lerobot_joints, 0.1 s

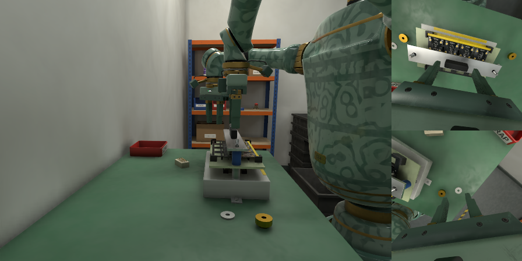R joints 114 56 -106 123 -117 98 -6, 431 -242 132, -1 -1 -100, 66 -75 0, 40. L joints 132 8 -116 111 134 -72 106, 396 2 161, 0 0 -100, 7 100 0, 76. Torso joints 250. Base. Camera 498 654 249, 0 -99 -17, -100 0 0
{"right_j1.pos": 114.1, "right_j2.pos": 56.5, "right_j3.pos": -106.4, "right_j4.pos": 122.6, "right_j5.pos": -117.2, "right_j6.pos": 98.2, "right_j7.pos": -6.3, "right_grip.pos": 36, "left_j1.pos": 132.2, "left_j2.pos": 8.0, "left_j3.pos": -116.4, "left_j4.pos": 111.1, "left_j5.pos": 133.9, "left_j6.pos": -72.5, "left_j7.pos": 105.9, "left_grip.pos": 69, "t1.pos": 250.4, "forward.pos": 0.0, "left.pos": 0.0, "turn_left.pos": 0.0}

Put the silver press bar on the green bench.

{"right_j1.pos": 114.1, "right_j2.pos": 56.5, "right_j3.pos": -106.4, "right_j4.pos": 122.5, "right_j5.pos": -117.2, "right_j6.pos": 98.2, "right_j7.pos": -6.3, "right_grip.pos": 36, "left_j1.pos": 132.0, "left_j2.pos": 8.0, "left_j3.pos": -116.5, "left_j4.pos": 111.0, "left_j5.pos": 133.7, "left_j6.pos": -72.4, "left_j7.pos": 105.9, "left_grip.pos": 69, "t1.pos": 250.4, "forward.pos": -0.1, "left.pos": -0.1, "turn_left.pos": 0.0}
